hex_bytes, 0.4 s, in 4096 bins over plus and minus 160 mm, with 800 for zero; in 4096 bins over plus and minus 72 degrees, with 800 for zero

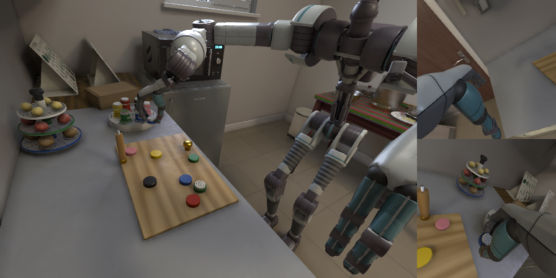R -195 392 757, 0 100 0, -96 0 28, 37, tips 21 30 153, 30 87 154, 6 88 154. L 246 233 185, 0 100 0, 79 0 62, 119, tips 22 14 152, 30 -130 154, 6 -130 154. Base. Camera 1311, 5 53 85, 100 -10 0

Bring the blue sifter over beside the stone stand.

5D4B6969F8047F4940B8B800800800800800800800800800800800800800800800000800800800800800800800800800800800800
